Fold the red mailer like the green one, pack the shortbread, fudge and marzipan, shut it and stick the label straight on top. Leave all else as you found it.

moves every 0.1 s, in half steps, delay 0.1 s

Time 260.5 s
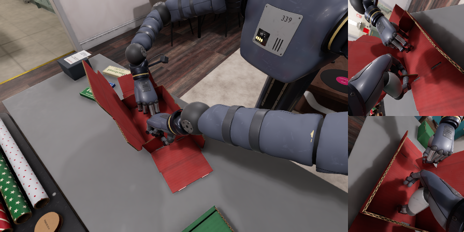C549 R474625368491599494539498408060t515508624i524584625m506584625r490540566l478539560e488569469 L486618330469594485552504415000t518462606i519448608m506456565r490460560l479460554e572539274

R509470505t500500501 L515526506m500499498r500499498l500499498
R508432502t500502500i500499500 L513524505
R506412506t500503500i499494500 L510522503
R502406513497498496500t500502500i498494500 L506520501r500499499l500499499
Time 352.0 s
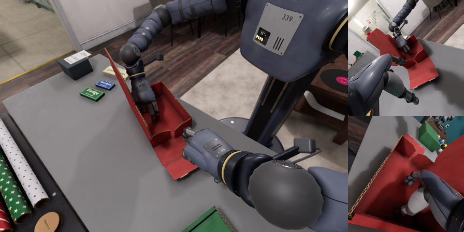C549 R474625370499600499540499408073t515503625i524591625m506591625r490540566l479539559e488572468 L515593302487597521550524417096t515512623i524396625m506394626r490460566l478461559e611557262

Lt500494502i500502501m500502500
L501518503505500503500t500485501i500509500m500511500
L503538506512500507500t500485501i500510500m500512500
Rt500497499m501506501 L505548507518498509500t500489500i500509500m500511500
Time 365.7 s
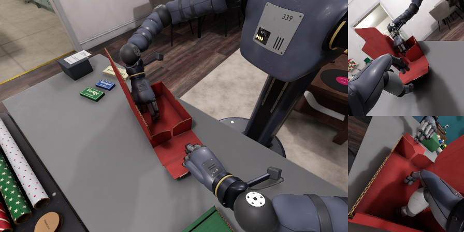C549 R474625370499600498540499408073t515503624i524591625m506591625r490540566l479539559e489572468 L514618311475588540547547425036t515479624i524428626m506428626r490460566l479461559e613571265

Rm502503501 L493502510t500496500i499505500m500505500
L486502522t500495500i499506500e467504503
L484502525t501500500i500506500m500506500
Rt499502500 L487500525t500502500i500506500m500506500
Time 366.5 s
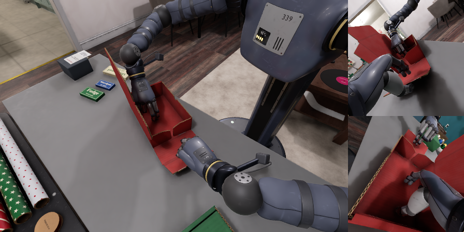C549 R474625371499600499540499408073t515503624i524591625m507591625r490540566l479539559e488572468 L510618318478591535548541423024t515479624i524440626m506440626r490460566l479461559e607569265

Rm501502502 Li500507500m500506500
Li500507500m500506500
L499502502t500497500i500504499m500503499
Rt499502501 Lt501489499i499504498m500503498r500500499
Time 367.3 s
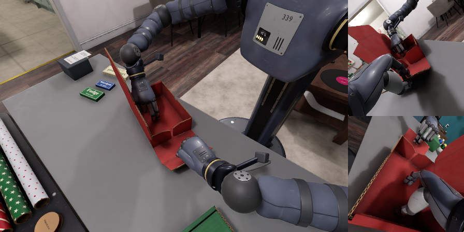C549 R474625370499600499540499408073t515503625i524591625m506591625r490540566l479539559e488572468 L510617318478591535548541422000t516466622i522452623m506451622r490460563l479461557e607569265

Lt502478492m499511496r500500497l501499498
L500504500t502477491i496515494m499512495r500500497l500500498
Rt500502500 Lt503476490m498512494r500500497l500500498
Lt503475490m498512493l500500498
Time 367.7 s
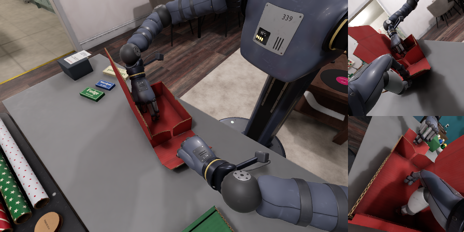C549 R474625370499600499540499408073t515503625i524591625m506591625r490540566l479539559e488572468 L510617318478591535548541423000t515467623i522454624m507453623r491460559l479461554e607569265

hold
Rt500502500 L500498500496500498500r499499498l500499498
L498490504493498496500
L496482507490498493500
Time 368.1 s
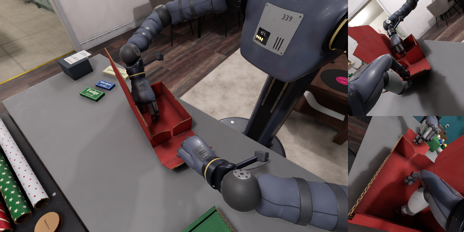C549 R474625370499600499540499408073t515503625i524591625m506591625r490540566l479539559e488572468 L509616318479592533549539422000t516467623i523454624m505453623r490459557l479460552e607568265

L495478509489500492500m499512493r500498499l500499499
Rt500502500 L493474512485500490500
L490468515483500489500
L488466518482500488500e446462503
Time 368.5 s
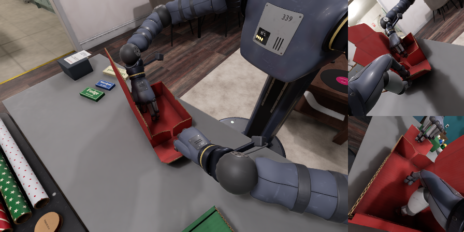C549 R474625370499600498540499408073t515503624i524591625m506591625r490540566l479539559e488572468 L508611320485596524551528419000t516467623i523454624m506453623r490458556l478459551e602562264

L487466525482500488500e440458506
L486466526480500487500
L484468530480500487500
L483472532480500487500
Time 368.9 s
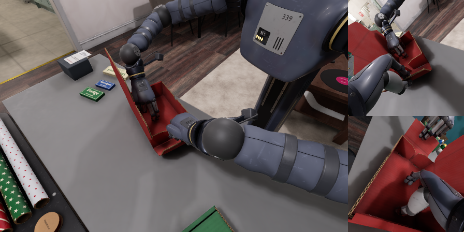C549 R474625370499600498540499408073t515503624i524591625m506591625r490540566l479539559e488572468 L505605326494599510553511416000t516467623i523454624m506453624r490458556l478459551e592553265

Rm501502501 L480474533479500489500m498513492r500499499
Rt499502500 L479476534479500489500
L481480535482498488500
Rm501501501 L486486526487498491500
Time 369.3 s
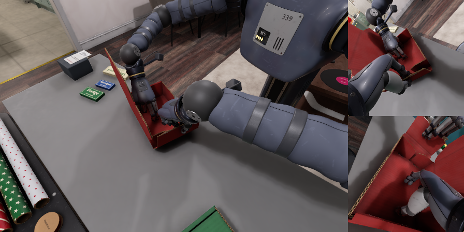C549 R474625370499600499540499408073t515503624i524591625m506591625r490540566l479539559e488572468 L502600332503600495553494415000t516467623i523454624m506454624r490457556l478459551e579545270

L492486514493500496500
L497490505496500498500
Rm501501502
L499494502498500499500m498514490
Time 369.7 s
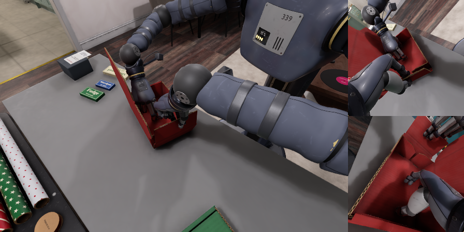C549 R474625370500600498540498408073t515503624i524591625m506591625r490540566l479539559e489572469 L501599334506599491553490416000t516467623i523454624m506453624r490457556l478459551e575544272

hold
L500496500
L502498496502500501500
Rt499502501 L509504482511500506500
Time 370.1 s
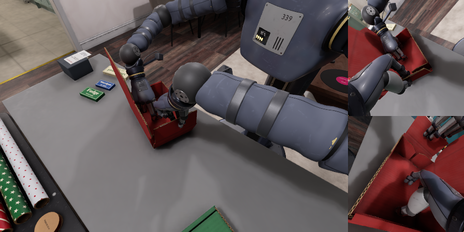C549 R474625370500600498540498408073t515503624i524591625m506591625r490540566l479539559e489572469 L501599334505600492553490416000t516467623i523454624m506454624r490457556l478459551e576544271

L519510465520500513500
L518508467518500512500
Rm501500502 L509504482e514514494
L502498496502498501500e491502504
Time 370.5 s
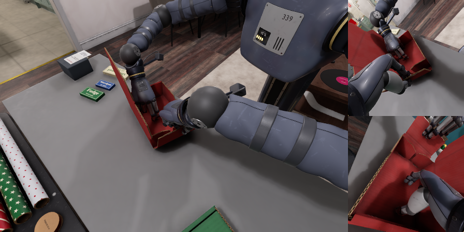C549 R474625370500600498540499408073t515502625i524590625m506590625r490540566l479539559e489572469 L503601329498600503553504415000t516467623i523454624m506453624r490457556l478459551e585549267

Le488502505
Rt499502500m501501502
hold
hold
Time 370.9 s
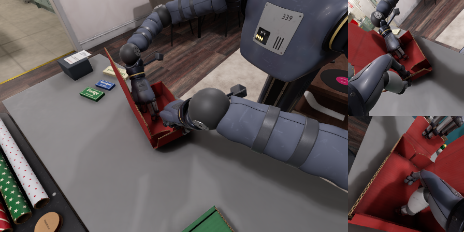C549 R474625370500600498540499408073t515503625i524591625m506591625r490540566l479539559e489572468 L503601329498600503553504415000t516467623i523454624m506453624r490457556l478459551e586549267

L508498486509500505500t502478492i496511494
Rt499502500 L515502472518500512500t501490497i498505498m499506496
L519496465522500514500t500501500i500499500m500499500
L516482466518500512500t500502500i500499501m500498500
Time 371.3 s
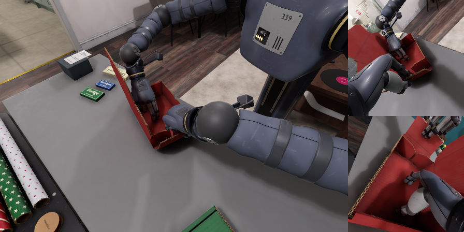C549 R474625370499600498540499408073t515503624i524591625m506591626r490540566l479539559e489572468 L505600325491598515552518416000t516468624i523453624m505452624r490457556l478459551e594554264

L512466477t500503500i500497501m501497500
Rt499502500 L509456482501500498500t500503499i500496500m500496500
L516470457t500508500i501485500m500486501r500501502l500501502e511490497
Rt499502500 L528496422501502498500t500515501i501476501m500478502r500502506l501502505e528500495
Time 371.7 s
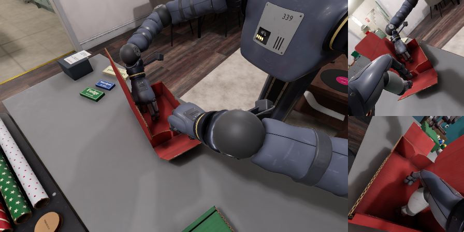C549 R474625370499600498540499408073t515503624i524591625m506591626r490540566l479539559e488572468 L508592318488598518552522417010t515473623i523448625m506446624r490457556l478459551e601552263

L534508407504502502500t500519501i501475501m501476501r500501505l500501504e537508495
L533508413504502502500t500513500i499482500m501482500r500501503
L519506449502502501500t500504500i500490500r500502504l500500502
L506504485t500498500i500495500m500496500
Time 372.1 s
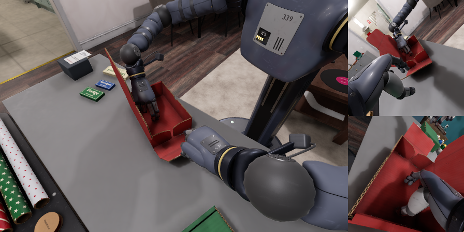C549 R474625370499600498540499408073t515502624i524591625m506591625r490540566l479539559e489572469 L515593301487597521550525417052t515489624i524422625m506421625r490459562l478460556e611553262

Rt499503500 Lr500501503
Lr500500502l500500502
hold
Lr500499501
L501520498t499503500i500497500m500496500l501501501
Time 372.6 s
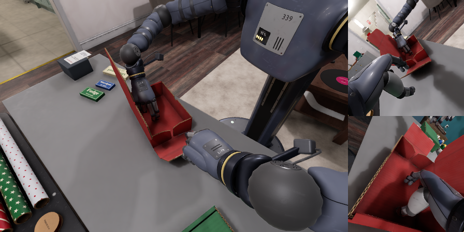C549 R474625370499600498540499408073t515503624i524591625m506591625r490540566l479539559e489572468 L515593301487597521550524417051t516487624i524420626m506420625r490460565l478460558e611553262

L508546493
L511568492502498501500i500497500
Rt499502501 L507578495505498503500t500501500
L498568508511500506500
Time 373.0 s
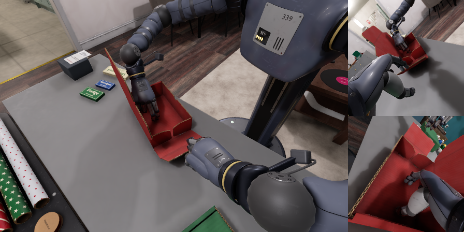C549 R474625370499600498540499408073t515503624i524591625m506591625r490540566l479539559e489572469 L517603300486597522550526417057t515489624i524417626m506416625r490460566l479461559e613558262

L487548525516500509500e471534507
Rm501501501 L477528538518500512500
Rt499503500 L471512550524500515500
L466502559525500516500
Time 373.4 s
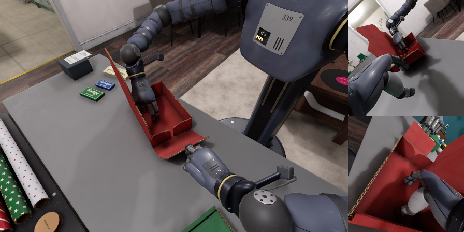C549 R474625370499600499540499408073t515503625i524591625m506591625r490540566l479539559e488572468 L513611307479592534547540421058t515490624i524417626m506416625r490460566l479461559e611565264

L464496562525500516500
Rt500503500 L463494564524500515500
Rm502501501 L463498564523500512500e455560528
L466500563519500510500m500500501e457568534
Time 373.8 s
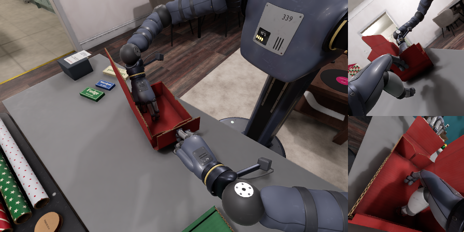C549 R474625370499600499540499408073t515503624i524591625m506591625r490540566l479539559e488572468 L505610321469581551541559431058t515490624i524417626m506417625r490460566l479461559e605575267

L468502560514500508500e455556533
L469502554
Rm501500502 L472500548498500499500
L476500544m500500499
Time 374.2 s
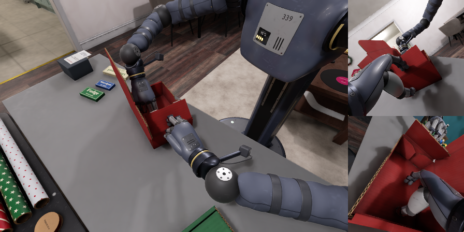C549 R474625370499600499540499408073t515503624i524591625m507591625r490540566l479539559e488572468 L498609333466575557539567436057t515490624i524418626m506418626r490460566l479461559e599582272

L478502541495500497500
L483504532m500497500
Rt499503501
L498506504m500498501
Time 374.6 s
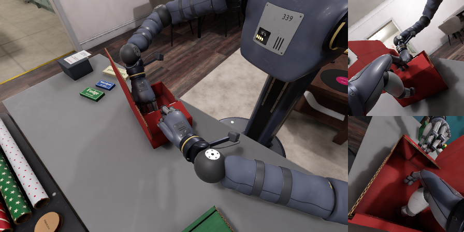C549 R474625370499600499540499408073t515503624i524591625m506591625r490540566l479539559e488572468 L494608341467576556539565435058t515490624i524417626m506417624r490460566l479461559e594582273

hold
hold
L495510504488500493500t500495500i500505500m500504500
Rt500503500 L493516510480500487500m500505500
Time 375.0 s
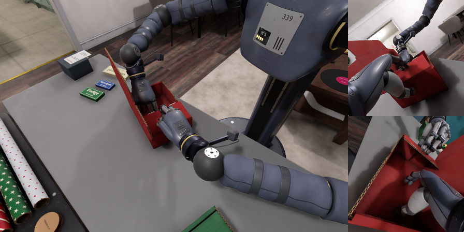C549 R474625370499600499540499408073t515503625i524591625m506591625r490540566l479539559e488572468 L495609341467577555540564434058t515490624i524416626m506416625r490460566l479461559e593581272

L493518510476500485500t500495500i500505500e454456496
L494520508476500485500t500496500i499500500m500499500
L494520506475500484500t500494500i499503500m500502500
L496520507473500483500m500503500r500500499l500499499
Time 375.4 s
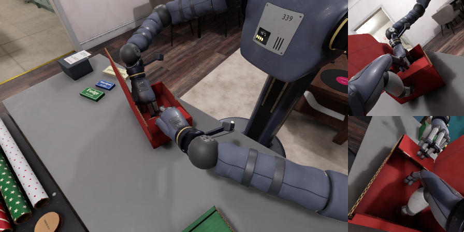C549 R474625370499600499540499408073t515503624i524591625m506591625r490540566l479539559e488572468 L494612342476589540546547424050t515484624i524420626m506419625r490460566l479461559e586570271

L496518507471500482500t500495500i500505500m500504500r500500498l500499498
L497518505473500483500t501494499i500505499m500504499
L496514503475500487500t501494499i500505499m500504500r500500498e453460516
L497510501479500489500t500494499
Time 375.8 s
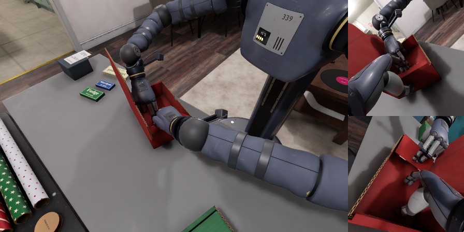C549 R474625370499600499540499408073t515503624i524591625m506591625r490540566l479539559e488572468 L494616342488597521550524417040t515480624i523425625m506424624r490460564l479460557e577559272

L500508500482500488500i500503500m500502500l500500499
L501508498483500489500t499496500i500503500m500503500
L502508496484500491500t500496500i500503500
L502506496488500493500i500503500m500503500
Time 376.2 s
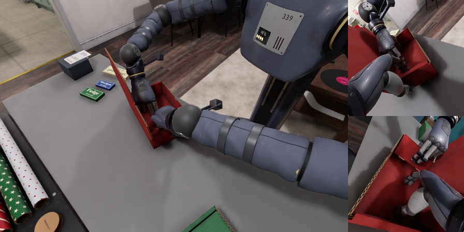C549 R474625370499600499540499408073t515503624i524591625m506591625r490540566l479539559e488572468 L494617341496600507551508415034t515476624i523428625m506427625r490460563l479460557e572553274

L503506495490498493500t500497500i500504500m500503500
L503506495492498494500t500496500
L504506493491500495500t500496499m500504499
Rm501499501 L505508491491500495500i500505499
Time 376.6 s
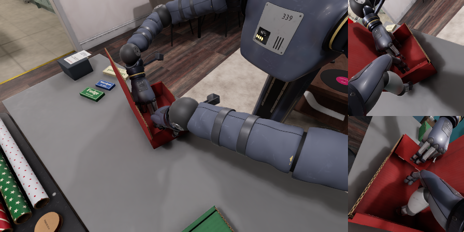C549 R474625371499600499540499408073t515503624i524591625m506592625r490540566l479539559e488572468 L495617340500600500552500414029t515472624i524428625m506427625r490460563l479460556e570550275

hold
Rt500502500
hold
hold
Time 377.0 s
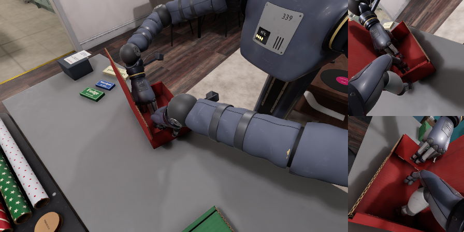C549 R474625371499600499540499408073t515503624i524591625m506592625r490540566l479539559e488572468 L495617339501600497552497414027t515470623i524429625m507428625r490459562l479460556e570549275

Rm502498501
R500502500500500500500 L500504500500500500500
Rt500502501
R501504498t500500501m500498501 Lm500504499
Rt500499500m499500500 Lt500499500m500503500
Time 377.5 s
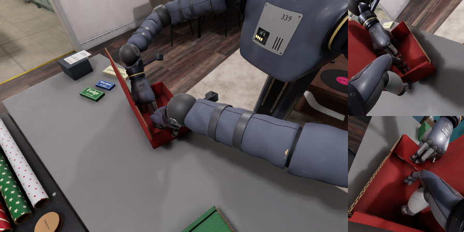C549 R474625370499600498540499408071t515505625i524591625m508590626r490540566l479539559e488572468 L494617339501600497552497414026t515470623i524430625m507429625r490460562l479460556e570549275

Rt500498500m499500500 Lt500498500
Rt500498499m499500499
Li499503500
R502514505503500499500t500497500m499501500 L505504498t500497500i499504500
R504526509503498499500t500497500 L507506495501500498500
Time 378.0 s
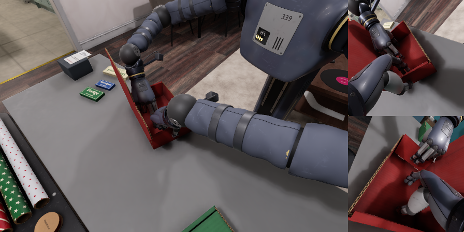C549 R474625370499600499540499408071t515505624i524591625m507590625r490540566l479539559e488572468 L495617339501600497552497414024t515470623i524431625m507430625r490460563l479460556e570549275

R503530511503498499500 L505508496m500503499
Rt501496500 Li500505499m500504499
Rt501495500
hold
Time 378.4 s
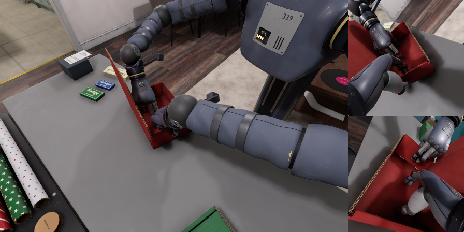C549 R474625370499600499541500409070t514505624i524591625m506591625r490540566l479539559e488572468 L495617339501600497552497414023t515469623i524431626m507430625r490460562l479460556e570549275

Rt501494500
L502510496497500496500
Rt501493499m501500501 L502512496492500494500
L501514498489500492500
Rt502492499 L501516498489500492500
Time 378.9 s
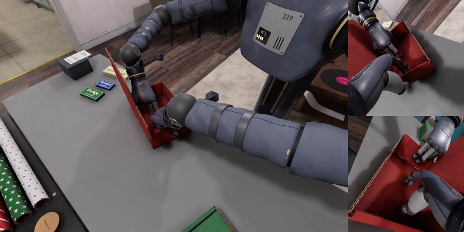C549 R474625370499600499541500409071t514505624i524591625m506591625r490540566l479539559e488572468 L495617339503600494551493414023t515468623i524431625m507430625r490460562l479460556e568548276

L503516499490500493500
Rt502492500 L503516499492500494500
Rt502491500 L503516499494500494500m499503500
hold
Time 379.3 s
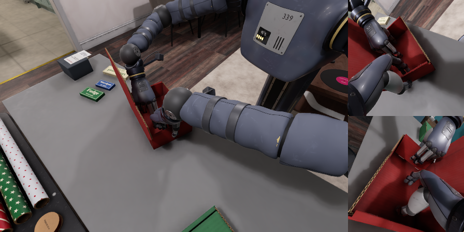C549 R474625370499600499541499409071t515505624i524591625m506590625r490540566l479539559e488572468 L495618339506599488551486415022t515468623i524432625m507431625r490460562l479460556e565546278

hold
R502498510t502490499m502501501 Li500502500
R502464510
R501434503t500502500m501500501 Lt501498499
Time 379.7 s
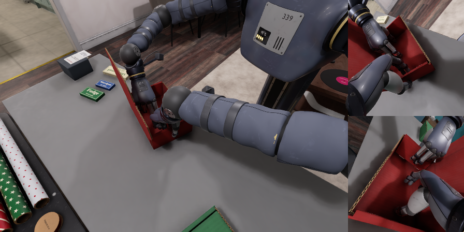C549 R474624372500600500541500409079t516497624i524591625m507591626r490540566l479539559e488571469 L495618339507599487551485415022t515469624i524433625m506431625r490460561l479460556e565546278

R503422499t499506501m499500500 Lt501496499
R504432500500502500500t499506501e486472484 Lt501495498i499503499
R504444502500504500500t499504500m499499499e489474487 Lr500499500
R507456504498512499500 Lm500503499
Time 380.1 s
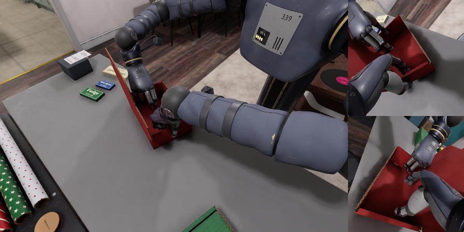C549 R474608372500600500540500408075t516501625i524591625m507591626r490540566l479539559e487565470 L495618339507599487551485415022t516469623i524433625m506431625r490459562l479460556e565546278

R511466506494520499500 Lt500494499l500500499
R516474509491532500500 Lt500493498i500504499m500504499
R520478513489540499500 Lt500492498r499500500
R520482513489540499500 Lt501491498i500505499m500505499
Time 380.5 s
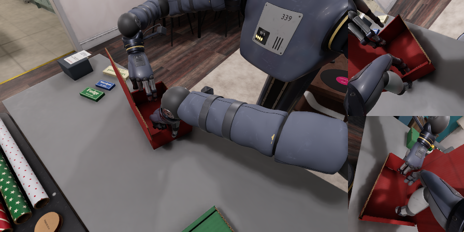C549 R476600373500600495522495402073t515503624i524591625m506591625r490540566l479539559e490562478 L495618339507599487551485415021t515469623i524433625m506431625r490458561l478460556e565546278

R521488511489538499500 Lt501490497r500500499l501499499
R521490507491538500500 Lt501489497i499506499m500506498
R523490503490538502500 Lt501488496m500507498
R525492500490538502500 Lt501486496i499508499m500508498l500500499
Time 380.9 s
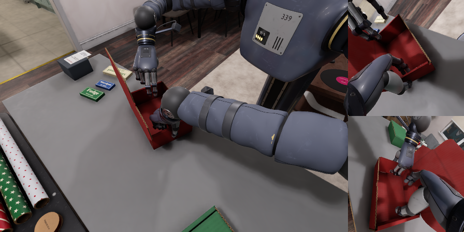C549 R481597375497599487492487401073t515503624i524591625m506591625r490540566l479539559e494561486 L495618339507599487551485415021t515468623i524433625m506432625r490458560l479459555e565546278

R530494495492538502500 Lt501485495m500509498r500500499
R532496492492536502500 Lt501484495i499509498
R532496488492536502500 Lt501483494m499509497r500500499l500500499
R534498484494536503500 Lt501482494i498510497m499510497r500500499
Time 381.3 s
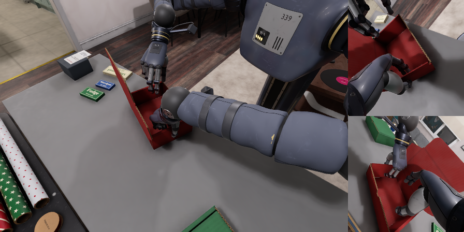C549 R486595374491598482466480408073t515503624i524591625m506591625r490540566l479539559e494563485 L495618339507599487551485415019t515468623i524434625m506432625r490457559l479460554e565546278

R535498478493536505500
R537498474493536505500 Lt502479493i498512497m500512496r500500499l500499499
R539500473493536505500e474536413
R539500473493538505500 Lt503478491i499513496m500513495r500500499
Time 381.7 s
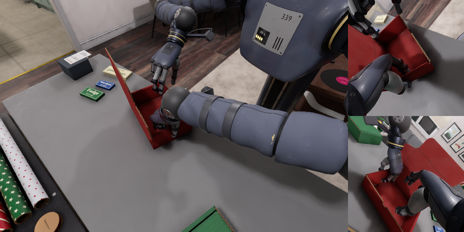C549 R493594369483596480443474422073t515503624i524591625m506591625r490540566l479539559e489571471 L495618339508599487551485415018t515467623i523435625m506433625r490457558l478459553e565546278

R538498475494538506500
R538500475494536506500 Lt503476490i498514495m499514494r500500499l500500499
R537500477494534506500
R524502485498522504500
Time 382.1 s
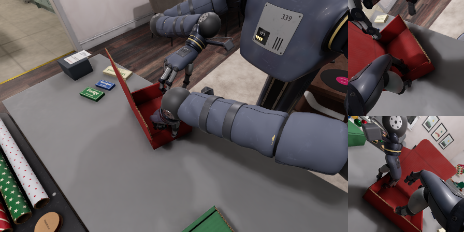C549 R501593364474594480425467443073t515503624i524591625m506591625r490540566l479539559e487580447 L495619339508599487551485415017t515466623i524435625m506433625r490457557l478459552e565546278

hold
hold
R502502501500500500500
Lt503476490r499500499
